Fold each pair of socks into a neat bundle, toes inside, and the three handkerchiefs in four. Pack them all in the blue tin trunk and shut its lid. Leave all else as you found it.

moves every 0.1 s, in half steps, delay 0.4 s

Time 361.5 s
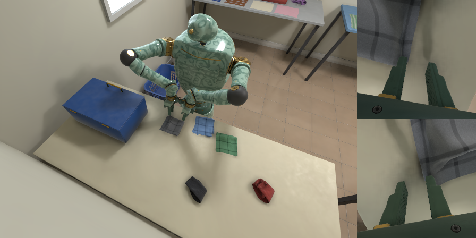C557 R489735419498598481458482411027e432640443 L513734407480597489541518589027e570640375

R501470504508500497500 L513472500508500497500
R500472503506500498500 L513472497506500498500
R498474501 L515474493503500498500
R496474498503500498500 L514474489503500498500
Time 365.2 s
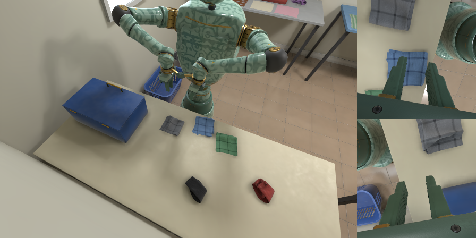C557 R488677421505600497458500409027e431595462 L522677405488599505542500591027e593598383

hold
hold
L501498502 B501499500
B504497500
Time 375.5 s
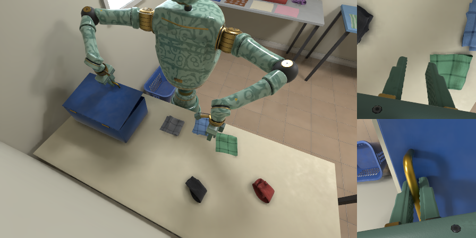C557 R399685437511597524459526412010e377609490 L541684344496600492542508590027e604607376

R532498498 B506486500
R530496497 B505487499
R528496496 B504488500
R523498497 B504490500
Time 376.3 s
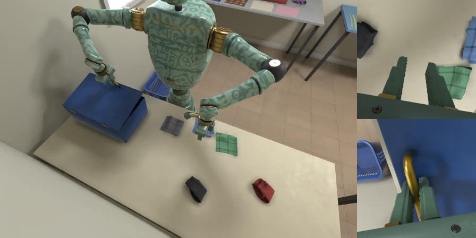C557 R399685437511597524460526412010e366607486 L529684344496600492542508590027e593607377

hold
R503500500500500500500
L500494500e504510502
R502500499e502492496 L501486502e505510503
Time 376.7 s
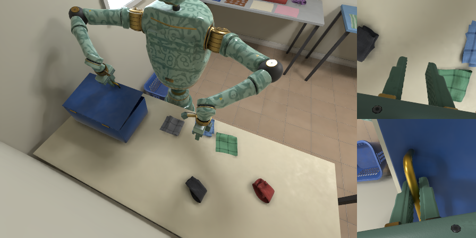C557 R399685437511597524460526412010e365607486 L527684344496600492542508590027e592607377

Re503486495 L503476500e506504505
Re504480492 L503470500e505496506
Re504478492 L500468500e505494506
R502498499e504476492 L500464500e502488506
Re504478492 L500464500e502486506
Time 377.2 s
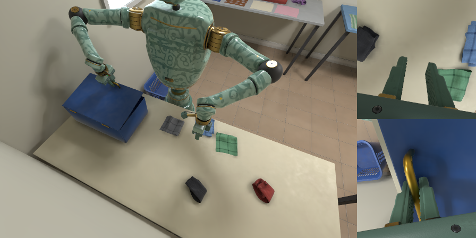C557 R399686437511597524460526412010e365607485 L527682344496600493542508590027e592608377

Re504480492 L502466499e502486506
R502496499e504482492 L501472502e502492506
Re503486495 L500480500e500496503
L500490500e500506503
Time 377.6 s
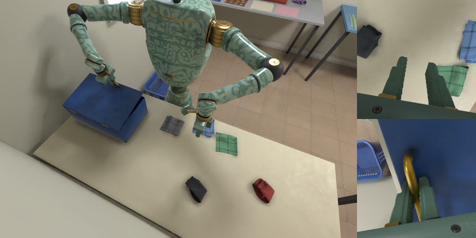C557 R400686437511596524460526412010e366602484 L527675344497600492542508590027e593607378

Le502512503
hold
hold
hold
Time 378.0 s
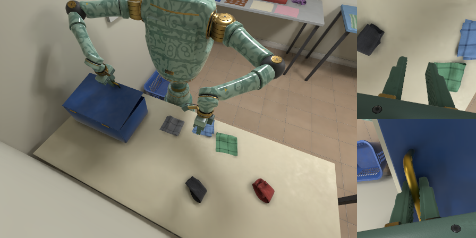C557 R399685437511596524460526412010e367599482 L527669344497600492542509590027e593604379

hold
R501484494500500500505
R497468490498500501500
R495452481
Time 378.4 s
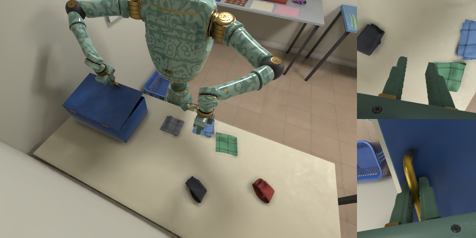C557 R399685437511597524460526412010e367599482 L527669344497600492542509590027e594606380

R493446478498502501500
R492442473
R491442472497500502500
R490442467
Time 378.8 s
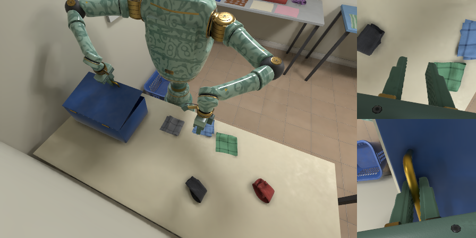C557 R399682436511597523460526412010e367597482 L527669344497600492542508590027e593606380

R489444466497500502500
R487446464496500501500
R486448463496500501500
R484450460496500501500
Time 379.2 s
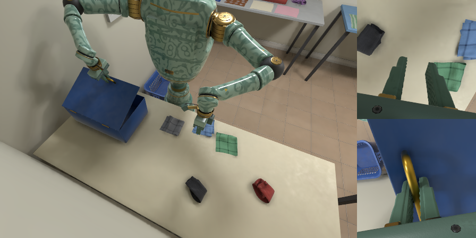C557 R396669429510597522459524412010e368591481 L527669344497600492542508590027e593606380

R484452457494500502500
R483456455492500503500
R482458454492500503500
R479460450492500503500
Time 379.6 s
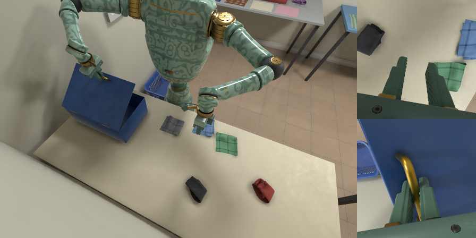C557 R392659421509597520459522412010e369587478 L527669344497600492542508590027e593606380

R478462449492500503500
R478466449492500503500
R478470446492500503500e518482468
R477474444492500503500e519490465
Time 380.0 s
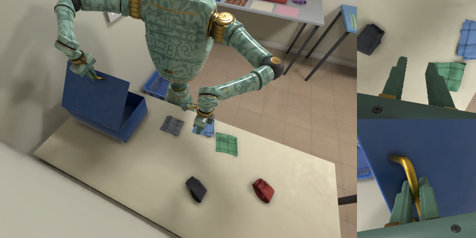C557 R389652413508598517458518411010e371584474 L527669344497600492542509590027e593606380

R476476443492500503500e519498462
R474480441492500503500e520500464
R474484441491500505500
R476490443491500505500
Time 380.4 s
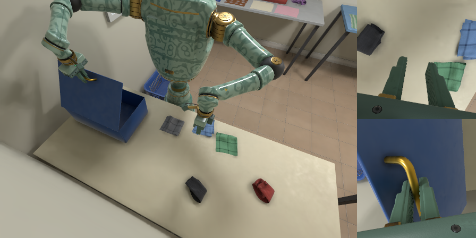C557 R384646402506599512458513410010e374581468 L527669344497600492542509590027e593606380

R474492444492498503500
R479496453494498502500
R484498467495500504500
R493500485
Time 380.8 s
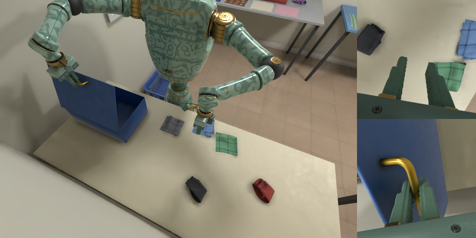C557 R377642388503600506457507410010e379582457 L527669344497600492542509590027e593606380

L501498502
R500500500
hold
hold
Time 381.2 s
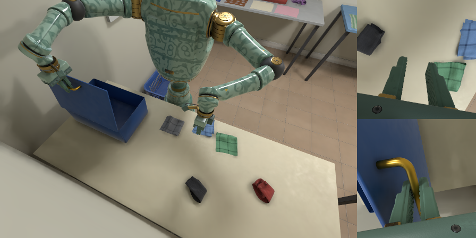C557 R374642381501600504457504410010e383583451 L527669344497600492542508590027e593606380

R498500494497498500500
R495500487
R491500479496500501500
R488502474495500504500
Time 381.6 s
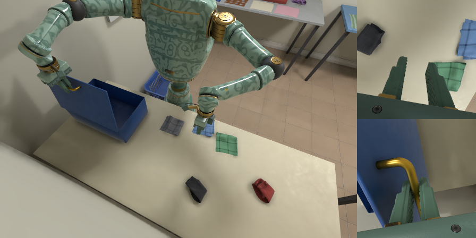C557 R374642381501600504457504410010e383584451 L527669344497600492542509590027e594606380

R488502471495500504500
R488504471494498502500
R488504471494498502500
R486504473494500502500
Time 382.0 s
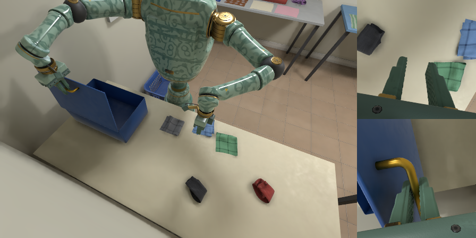C557 R372642377500600501457501410010e386585447 L527669344497600492542509590027e594606380

R490504477
R493504485
hold
hold
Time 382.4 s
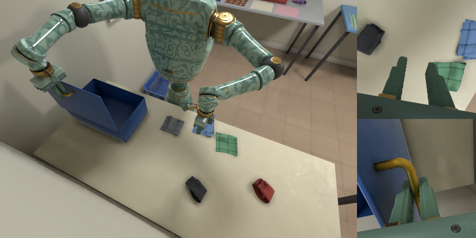C557 R369643371499600498457498410010e391588442 L527669344497600492542509590027e594606380

hold
R496502495498498501512
R494504489
R493504488498500501500
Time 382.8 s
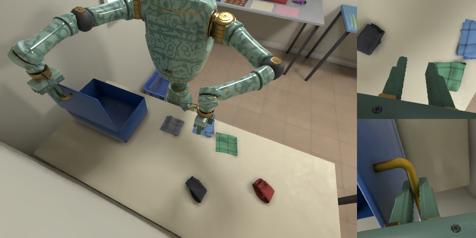C557 R369643369499600497457497410010e393589439 L527669344497600492542509590027e593606380

R493502488
R493502488497500502500
R495502491e551518468
R499502498e545516473
